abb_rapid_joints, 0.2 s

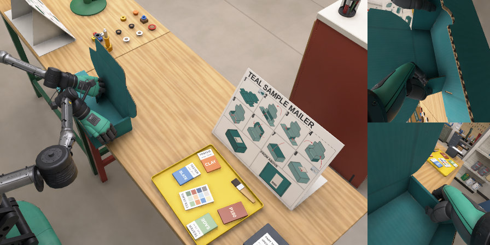R joints 107 25 -105 92 62 -100 143, 584 -119 856, 19 6 -98, 31 -95 1, 4, tips 15 46 120, 20 68 126, 3 62 125, -12 58 122, -27 60 109. L joints 97 35 -93 96 39 -54 6, 659 81 874, 54 41 -74, -55 83 5, 0, tips 9 -36 124, 19 -49 125, 5 -48 124, -12 -45 121, -27 -48 109. Torso joints 181. Base. Camera 274 -984 2048, 38 48 -79, 79 -61 0
T_ROB_R: MoveAbsJ [107.3,24.8,-104.9,92.4,62.4,-99.6,142.9], vmax, fine, tool0;
T_ROB_R: g_MoveTo 4.2;
T_ROB_R: Set_thumb [15.1,45.6,120.1];
T_ROB_R: Set_index [19.6,67.5,125.7];
T_ROB_R: Set_middle [3.3,62.1,124.7];
T_ROB_R: Set_ring [-12.4,57.8,121.8];
T_ROB_R: Set_little [-27.3,60.0,109.0];
T_ROB_L: MoveAbsJ [96.7,35.1,-93.3,95.8,39.5,-54.4,6.3], vmax, fine, tool0;
T_ROB_L: g_MoveTo 0.0;
T_ROB_L: Set_thumb [8.7,-35.7,124.3];
T_ROB_L: Set_index [18.9,-49.4,125.0];
T_ROB_L: Set_middle [4.9,-48.4,123.7];
T_ROB_L: Set_ring [-12.1,-45.0,120.6];
T_ROB_L: Set_little [-26.6,-47.9,109.1];
Set_torso [181.4];
Set_base [0.0,0.0,0.0];

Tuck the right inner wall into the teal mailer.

T_ROB_R: MoveAbsJ [107.3,27.2,-105.2,92.8,60.9,-96.2,139.1], vmax, fine, tool0;
T_ROB_R: g_MoveTo 0.0;
T_ROB_R: Set_thumb [17.6,60.7,112.3];
T_ROB_R: Set_index [19.8,46.7,118.7];
T_ROB_R: Set_middle [4.4,54.0,121.4];
T_ROB_R: Set_ring [-12.3,57.5,121.7];
T_ROB_R: Set_little [-27.3,60.5,109.0];
T_ROB_L: MoveAbsJ [96.3,31.4,-92.9,94.6,39.0,-57.4,9.2], vmax, fine, tool0;
T_ROB_L: g_MoveTo 0.2;
T_ROB_L: Set_thumb [18.5,-68.2,109.9];
T_ROB_L: Set_index [19.2,-33.8,117.4];
T_ROB_L: Set_middle [5.1,-44.0,121.6];
T_ROB_L: Set_ring [-11.7,-42.8,119.5];
T_ROB_L: Set_little [-27.8,-49.2,109.7];
